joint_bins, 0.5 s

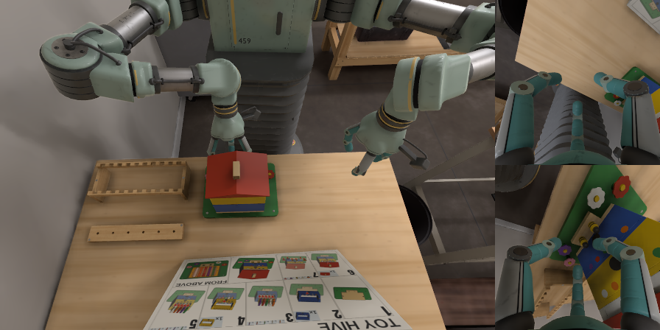R joints 101 22 -110 137 -142 94 -95, 391 -68 85, 33 3 -94, 94 8 33, 55, tips 0 -37 147, 30 18 147, -30 18 147. L joints 103 53 -91 115 -119 117 0, 436 262 189, 0 0 -100, 92 -40 0, 57, tips 0 37 147, 31 -18 146, -32 -18 147. Torso joints 320. Base. Camera 734 23 705, -46 -6 -89, -7 100 -3

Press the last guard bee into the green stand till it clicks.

167 165 164 145 212 136 92 126 128 128 128 128 128 128 128 128 128 128 128 128 128 128 128 128 103 128 128 128 128 128 128 128 128 128 128 128 128 128
